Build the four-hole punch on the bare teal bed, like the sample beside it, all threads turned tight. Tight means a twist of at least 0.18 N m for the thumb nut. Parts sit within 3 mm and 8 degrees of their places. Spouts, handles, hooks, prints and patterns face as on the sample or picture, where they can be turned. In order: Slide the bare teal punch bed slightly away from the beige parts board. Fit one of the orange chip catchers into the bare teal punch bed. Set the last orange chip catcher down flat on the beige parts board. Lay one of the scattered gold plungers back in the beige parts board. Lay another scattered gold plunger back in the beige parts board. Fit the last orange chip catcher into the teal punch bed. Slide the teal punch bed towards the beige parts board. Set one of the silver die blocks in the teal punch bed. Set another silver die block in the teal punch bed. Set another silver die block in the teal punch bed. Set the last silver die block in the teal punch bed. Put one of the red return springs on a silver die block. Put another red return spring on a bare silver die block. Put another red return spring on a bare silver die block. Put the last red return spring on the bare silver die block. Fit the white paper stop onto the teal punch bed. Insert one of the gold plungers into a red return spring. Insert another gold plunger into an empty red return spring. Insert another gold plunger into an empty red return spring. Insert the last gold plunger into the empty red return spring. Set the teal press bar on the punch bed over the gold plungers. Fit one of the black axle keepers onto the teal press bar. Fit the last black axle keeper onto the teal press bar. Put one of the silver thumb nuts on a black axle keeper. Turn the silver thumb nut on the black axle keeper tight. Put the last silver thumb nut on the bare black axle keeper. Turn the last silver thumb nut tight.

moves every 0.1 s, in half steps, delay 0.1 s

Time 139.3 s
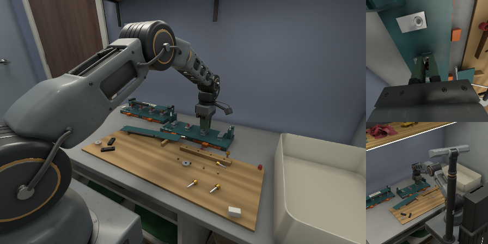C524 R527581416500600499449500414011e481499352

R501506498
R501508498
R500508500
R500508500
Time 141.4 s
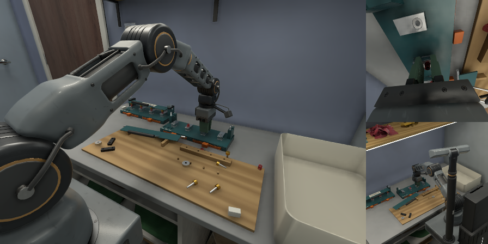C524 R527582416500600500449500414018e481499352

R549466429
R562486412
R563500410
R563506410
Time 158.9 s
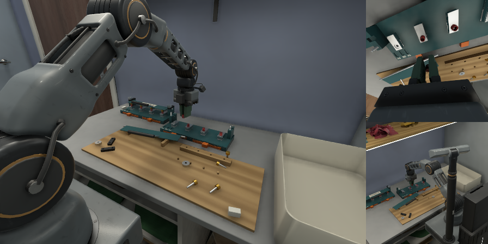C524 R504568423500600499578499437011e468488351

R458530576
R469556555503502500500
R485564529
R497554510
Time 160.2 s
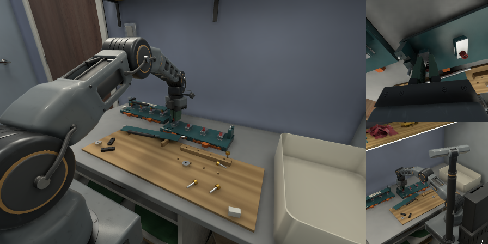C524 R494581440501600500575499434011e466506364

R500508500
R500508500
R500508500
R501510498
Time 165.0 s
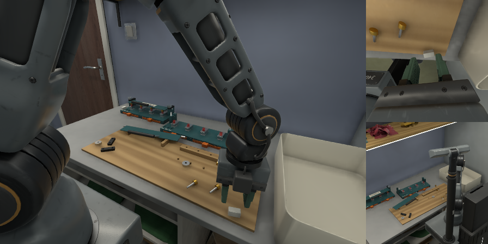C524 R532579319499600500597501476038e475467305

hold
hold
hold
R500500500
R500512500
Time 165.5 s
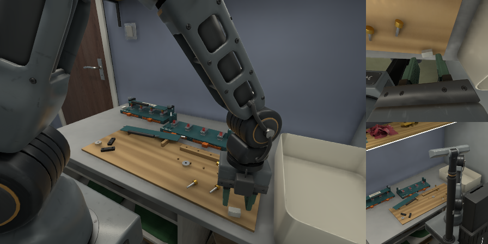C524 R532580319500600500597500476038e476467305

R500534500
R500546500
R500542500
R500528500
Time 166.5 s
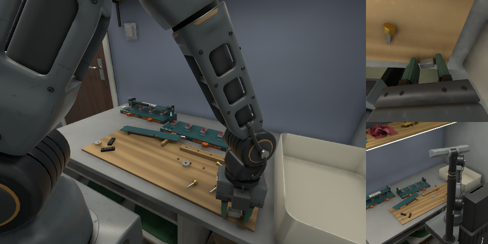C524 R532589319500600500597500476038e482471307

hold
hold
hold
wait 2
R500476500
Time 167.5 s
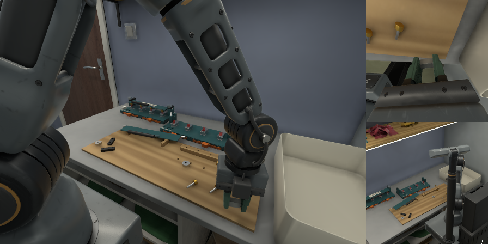C524 R531581321500600500598500479027e476468306

R458486592502470501500
R456498598502470501500
R455500599502468501500
R456502598502468501500
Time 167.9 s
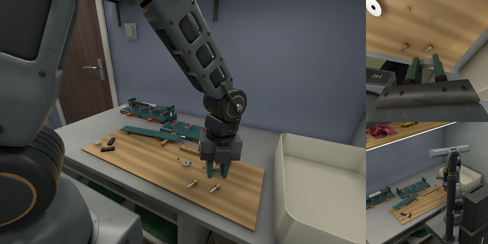C524 R522576340500600499600500502027e469466312

R458502599502470501500
R455502599500470500500
R453500601500470500500
R456500601502470501500
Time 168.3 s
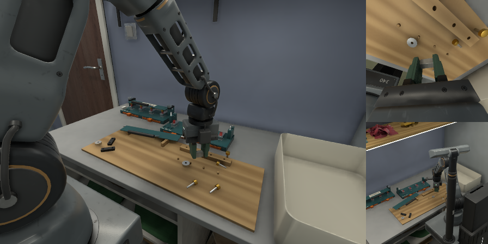C524 R512576362500600499597500525027e467467320

R458502599502468501500
R456502601502468501500
R455502599502470501500
R456502598502470501500
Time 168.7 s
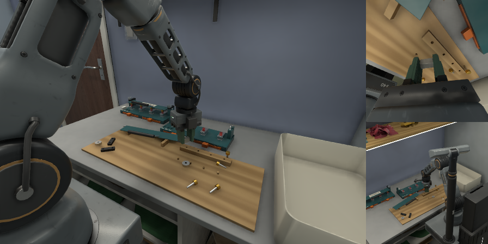C524 R503576383500600499588500547027e466471331

R456500601500468500500
R458500599501470498500
R456502598503470500500
R455502599502470501500
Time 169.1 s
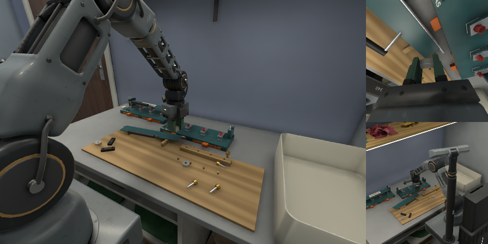C524 R493576405500600499576500566027e463478342

R456502598500470500500
R458510595500470500500
R462520587502472501500
R474534561502482501500
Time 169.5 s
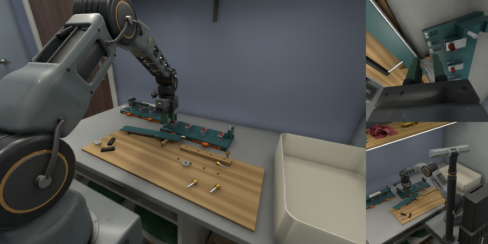C524 R484577426500600499558501581027e460488355

R488540531
R497528510
hold
hold
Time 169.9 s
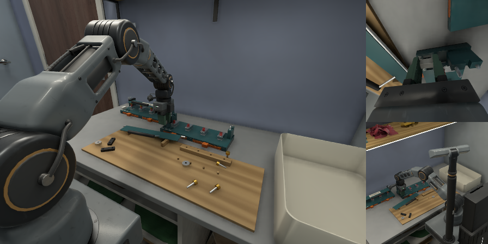C524 R480584435500600499552501586027e459497361

R501500498
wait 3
R501500498
hold
hold
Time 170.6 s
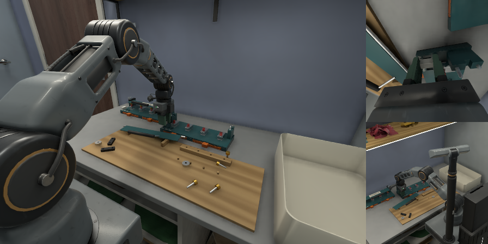C524 R480584435500600500552500585027e459497361

hold
R500502500
R497506500
R497510500
R500510500
R501512498
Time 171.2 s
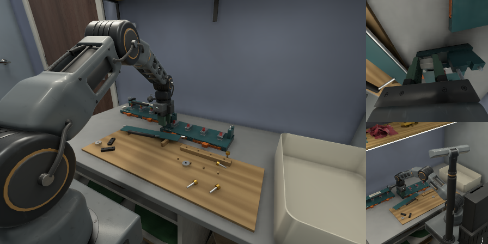C524 R480585435500600500552500585027e459498361

R500514500
R500516500
R500516500
R500520500
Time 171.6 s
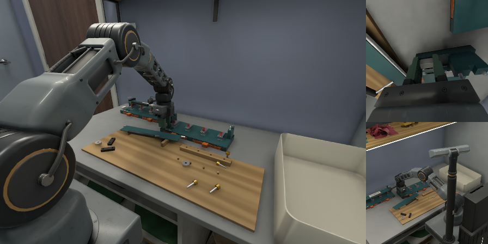C524 R480587435500600500552500585027e460499362

R500526500
R500528500
hold
hold
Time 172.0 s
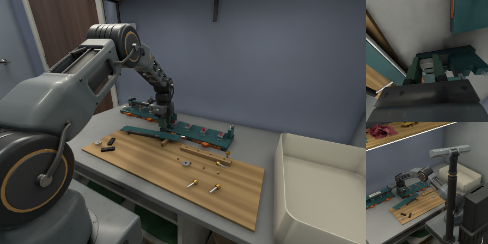C524 R480587435500600499552501585027e460499362

R500514500
R500504500
R500498500
R500496500
hold
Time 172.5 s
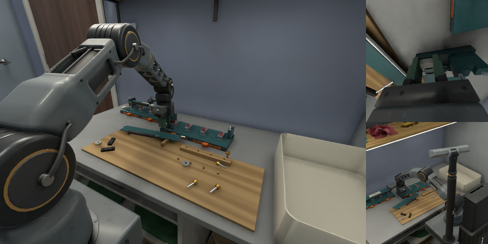C524 R480587435500600499552501585027e460499362

hold
R500496500500500500510
R500496500500500500506
hold
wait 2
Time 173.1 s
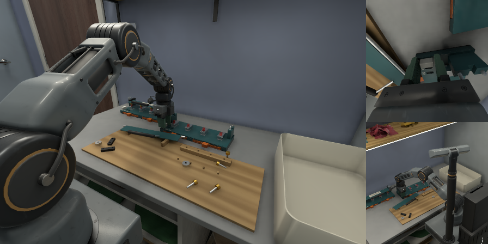C524 R480587435500600500552500585033e460499362

hold
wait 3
R500474500
R504446495
R525436474
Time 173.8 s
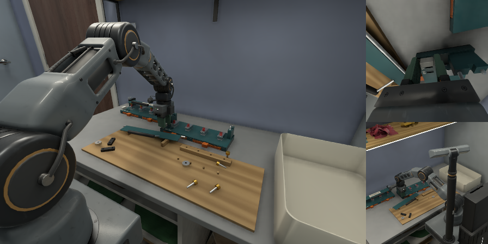C524 R480585435500600499552501585033e459498361

R550448450500500500492
R569468432
R575486424
R576496423
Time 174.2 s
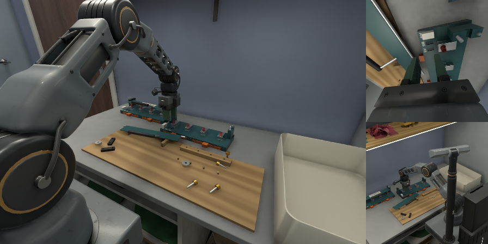C524 R489574425500600500552500585032e462488353

R579498422
R578498424
R578500421
R578500421
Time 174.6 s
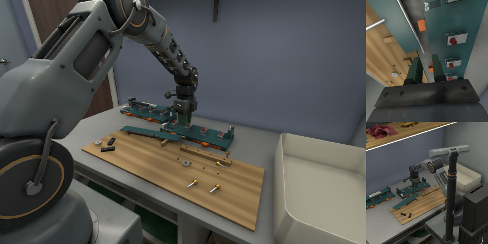C524 R506573408500600500552500585025e469482344

R576498423
R578498421
R579500422
R578502424
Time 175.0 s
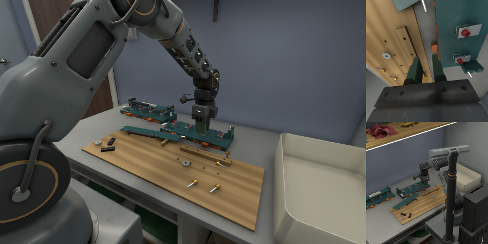C524 R523573391500600500552500586025e476479336

R574504426
R561512439
R542518457
R522512479
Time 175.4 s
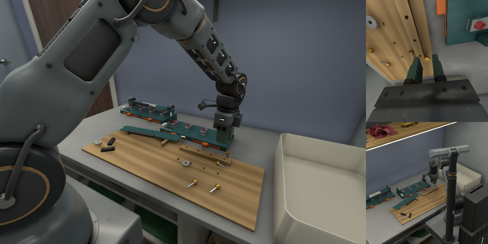C524 R539574375499600500552500585025e483480330

R508504493
hold
hold
hold
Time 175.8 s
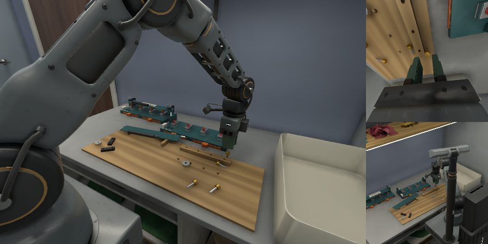C524 R542576373500600500552501586025e484481329

hold
hold
R497500500
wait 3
R502522501
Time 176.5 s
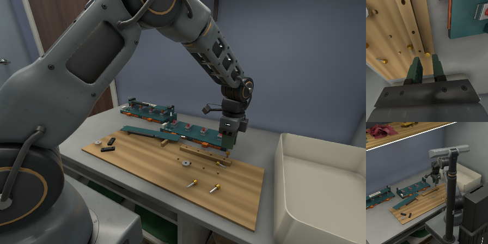C524 R541576373500600500552501585025e484480329

R502542501
R502546501
R500536500
R500520500
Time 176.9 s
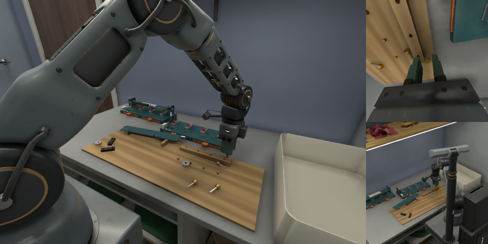C524 R541583373500600499552501586025e487483331

hold
hold
R500498500501500498485
hold
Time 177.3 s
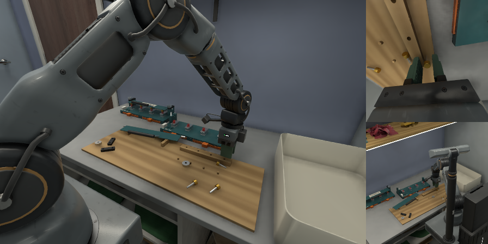C524 R541585373500600500552501586025e487484332

hold
hold
hold
hold
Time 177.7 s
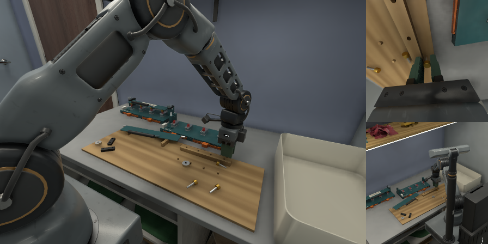C524 R541585373500600500552500586015e487484331

hold
hold
R500476500
R496452505
R479440527
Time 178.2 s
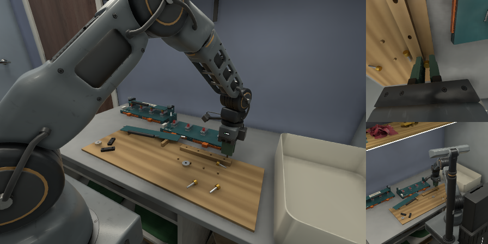C524 R541582373500600500552500585014e487483331

R459446552499500502500
R443460572
R436474582
R436482584
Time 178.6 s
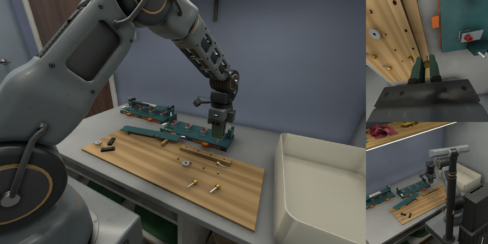C524 R532572385500600499552501585014e480480333

R436486584
R434490583
R434490583
R434490583
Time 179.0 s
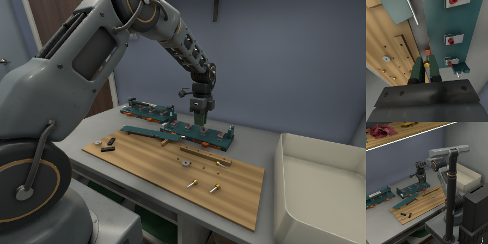C524 R518569403500600499552501585014e474481340

R433492585
R433494585
R433494585
R436500582
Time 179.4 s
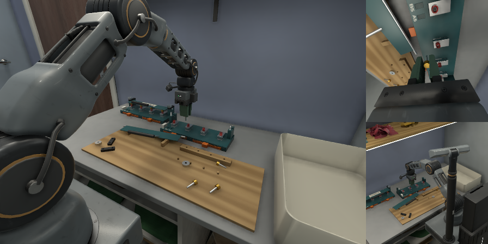C524 R503567422500600499552501585014e469487349

R441510578
R457524558
R475532531
R490522513
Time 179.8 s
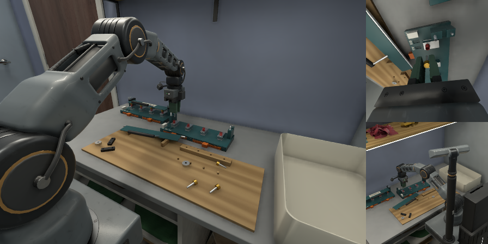C524 R492570436500600499552501585014e464496359

R498508503
hold
hold
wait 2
R500504500
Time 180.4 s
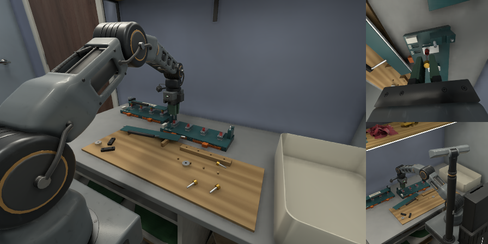C524 R491572437500600500552500585014e464498360

R499508502
R499508502
R500508500
R500510500
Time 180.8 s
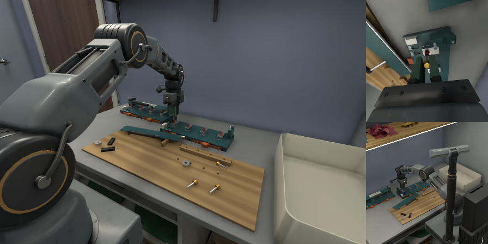C524 R491574437500600500552500585014e464499361

R500512500
R500514500
R501514498
R500514500
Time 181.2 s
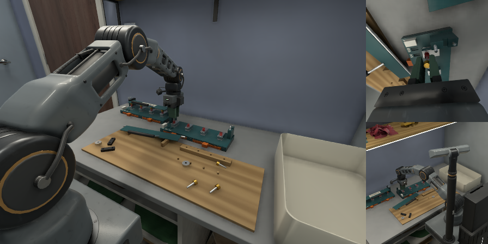C524 R491577437500600500552500585014e464500361

R500514500
R500514500
R500514500
R500512500
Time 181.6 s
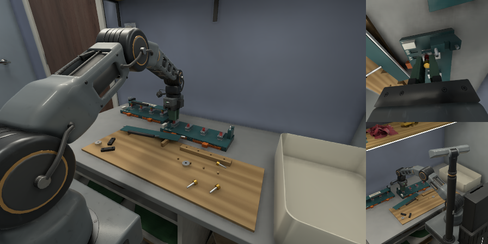C524 R491580437500600500552500585014e464501362

R500512500
hold
hold
R500504500500500500510
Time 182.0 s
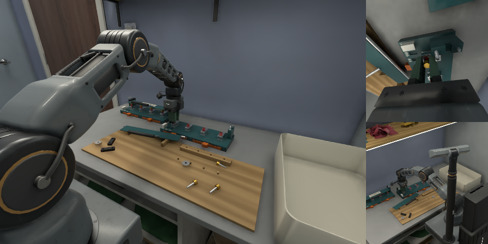C524 R491581437500600500552500585014e465502362

R500504500500500500507
hold
hold
hold
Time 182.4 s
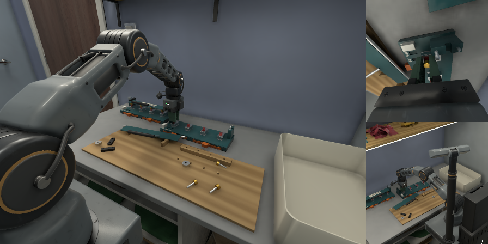C524 R491581437500600500552500585018e465502362

hold
hold
hold
R500476497
R502456491498504499500
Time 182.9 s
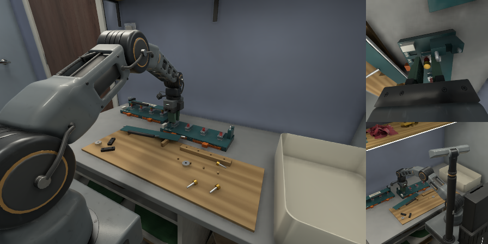C524 R491582437500600500552500585021e465502362

R509458466493520492500
R517476440490536487508
R520488424487542484500
R520494416484544485500
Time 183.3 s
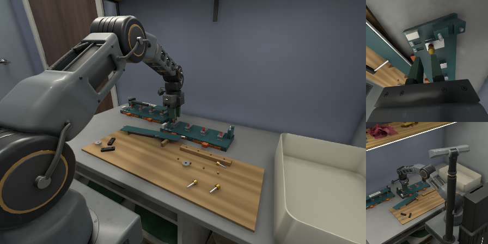C524 R493574430505600496563500577021e464494358

R519498418483544486500
R520500416483544486500
R519500415481544488500
R516498416479546491500
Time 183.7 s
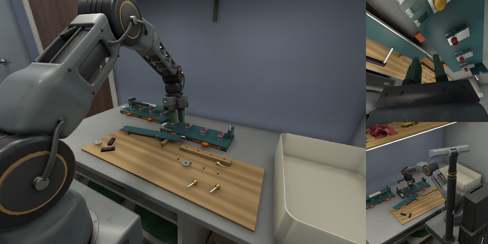C524 R497574413512598481585500553029e463486352

R517498417478546493500
R517500417478544493500
R516498416478544495500
R513496419478544498500
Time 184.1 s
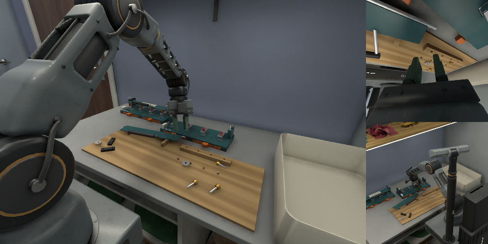C524 R501573394509592463598499521029e465483347

R513498419479544501500
R513498419479542501500
R513498419478542503500
R513498419478544505500
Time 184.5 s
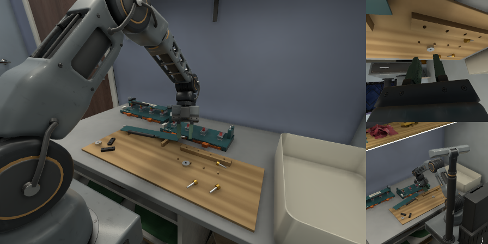C524 R504573376494586449599500488029e470481343

R512498420479544507500
R512496420479544507500
R511496422480544509500
R510500423481544511500
